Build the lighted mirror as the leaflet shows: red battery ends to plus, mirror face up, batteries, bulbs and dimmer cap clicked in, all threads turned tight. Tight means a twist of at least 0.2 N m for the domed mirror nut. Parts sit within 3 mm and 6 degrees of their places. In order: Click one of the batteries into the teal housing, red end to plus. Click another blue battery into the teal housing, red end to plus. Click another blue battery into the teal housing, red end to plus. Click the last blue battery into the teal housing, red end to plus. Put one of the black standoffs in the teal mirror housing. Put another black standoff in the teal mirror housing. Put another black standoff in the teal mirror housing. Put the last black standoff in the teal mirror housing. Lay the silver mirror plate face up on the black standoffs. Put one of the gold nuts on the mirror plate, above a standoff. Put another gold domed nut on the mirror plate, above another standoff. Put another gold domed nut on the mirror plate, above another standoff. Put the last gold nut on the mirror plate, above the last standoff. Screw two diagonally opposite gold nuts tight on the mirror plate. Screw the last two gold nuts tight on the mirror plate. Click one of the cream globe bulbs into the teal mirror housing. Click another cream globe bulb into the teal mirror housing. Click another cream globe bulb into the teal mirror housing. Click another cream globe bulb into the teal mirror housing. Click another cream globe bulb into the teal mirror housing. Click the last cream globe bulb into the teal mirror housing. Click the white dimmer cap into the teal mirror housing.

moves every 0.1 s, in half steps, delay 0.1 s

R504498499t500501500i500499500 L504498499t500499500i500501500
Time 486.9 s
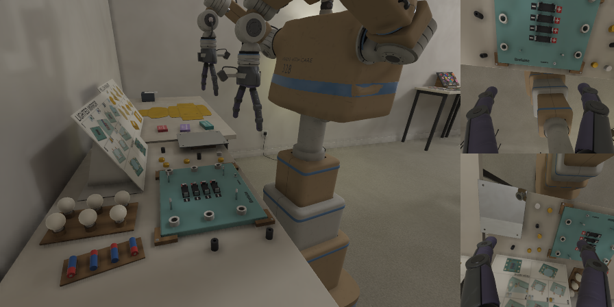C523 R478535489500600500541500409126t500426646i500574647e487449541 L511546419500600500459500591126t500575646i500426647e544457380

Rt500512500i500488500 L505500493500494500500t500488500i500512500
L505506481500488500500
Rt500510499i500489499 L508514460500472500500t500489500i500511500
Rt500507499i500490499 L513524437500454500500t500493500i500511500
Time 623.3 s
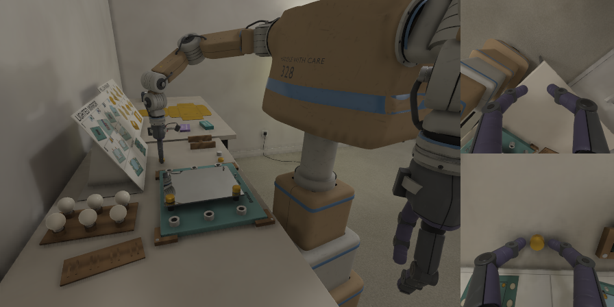C523 R428603476500600500527500404034t500474646i500525646e462498502 L556564306500600500456500410030t500524646i500477647e599482280

Rt500504501i500496501
R502498502
Rt500504500
Rt500506500i500494500
R501500504t500506500i500494500
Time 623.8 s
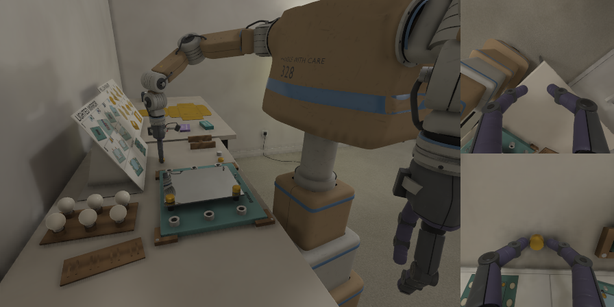C523 R428603476500600500527500404026t500479646i500522647e462498502 L556564306500600500456500410030t500524646i500477647e598482280

Rt500505500i500494500
Rt500501499i500498499
Rt500504498i500493497
Rt500508497i500488496
Rt500509497i500486496
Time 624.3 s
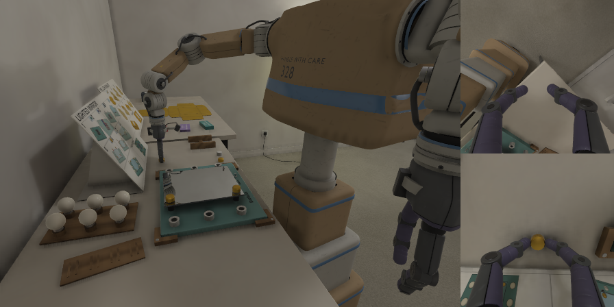C523 R428603476500600500527500404021t500482646i500519646e462498502 L556564306500600500456500410030t500524646i500477647e598482280

R502492502i500487496
R502480502
R504466497500486500500
R505452493500464500500
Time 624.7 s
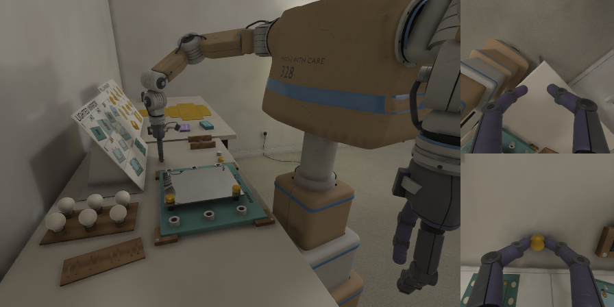C523 R428601476500600500528500404019t500482646i500518646e463496503 L556564306500600500456500410030t500524646i500477647e599482280

R509446480500442500500
R515444465500426500500
R521450450500416500500
R525462438502414498500
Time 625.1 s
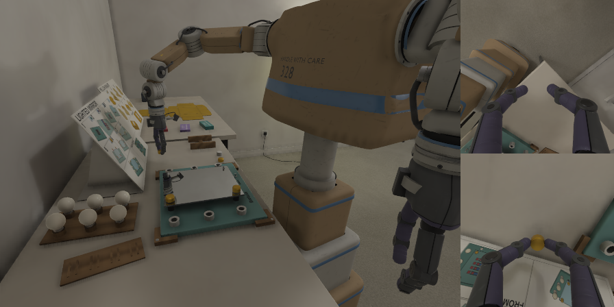C523 R430590471499600500567500426019t500482646i500518646e462489503 L556564306500600500456500410030t500524646i500477647e598482280

R529472431502412498500
R530482429500412500500
R530488429500412500500
R529492431500416500500
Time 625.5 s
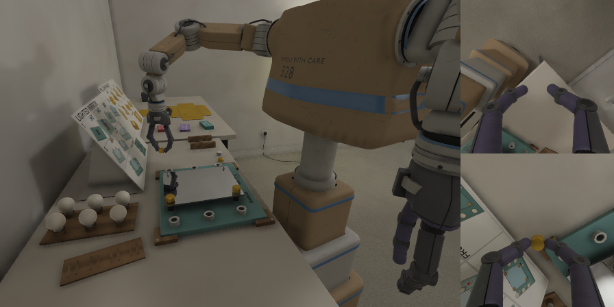C523 R435585456500600500598500481019t500482646i500518646e460485493 L556564306500600500456500410030t500524646i500477647e598482280

R530496429500414498500
R530498431500414498500
R530498429498414500500
R528498429498414500500e497502440
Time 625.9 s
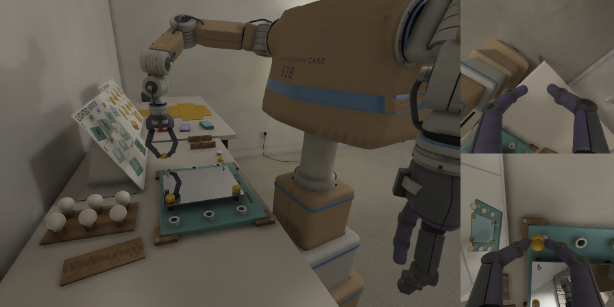C523 R442585441500600501590500544019t500482646i500518646e458483481 L556564306500600500456500410030t500524646i500477647e598482280

R527498435500420500500e499504439
R526498442500428500500
R520496455498442500500
R514498472498462500500
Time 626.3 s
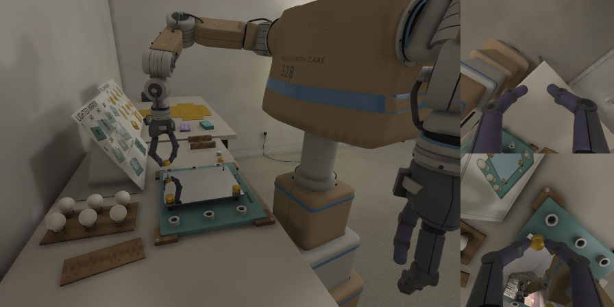C523 R447585427500600500553500585019t500482646i500518646e458483470 L556564306500600500456500410030t500524646i500477647e598482280

R506496487498480500500
R503496495
hold
hold
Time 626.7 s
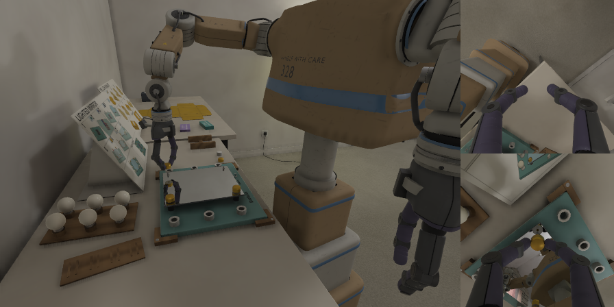C523 R448585424500600500541500591019t500482646i500518646e459483468 L556564306500600500456500410030t500524646i500477647e598482280

R501498504500500500500
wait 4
R501500504
R501500506
hold
hold
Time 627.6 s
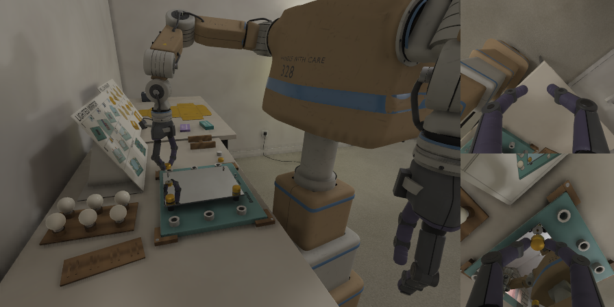C523 R448585425500600500541500591019t500482646i500518646e459483468 L556564306500600500456500410030t500524646i500477647e599482280

hold
R500506502
R500516502
R500516502
R502512502
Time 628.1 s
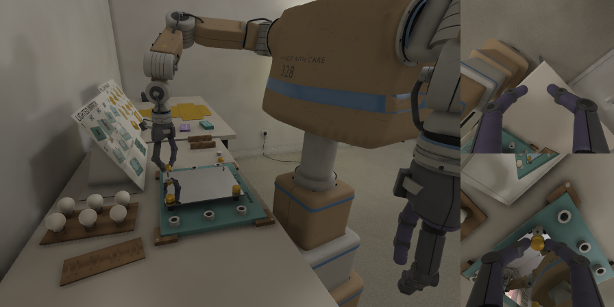C523 R448587425500600500541500591019t500482646i500518646e459485468 L556564306500600500456500410030t500524646i500477647e599482280

R502510502
R502508502
R501506504
R501504504
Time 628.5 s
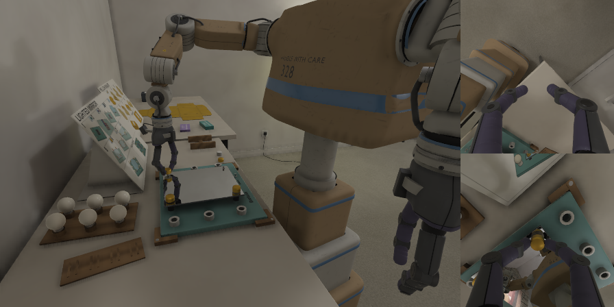C523 R448590424500600500541500591019t500482646i500518646e459487467 L556564306500600500456500410030t500524646i500477647e599482280

R501502504
R502502502500508500500
R500500502500544500500
R500498502500584500500
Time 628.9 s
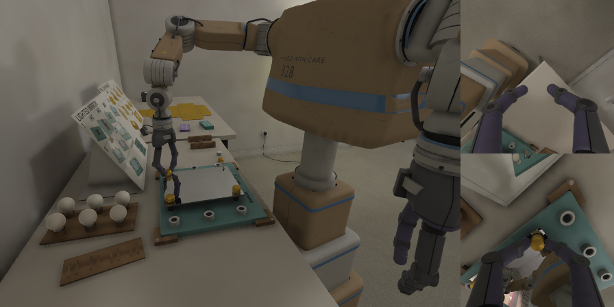C523 R448591424500600500546500589019t500482646i500518646e458488467 L556564306500600500456500410030t500524646i500477647e599482280

R501498504500604500500
R503498504500608500500
R503498504500610500500
R502498502500610500500e500516502
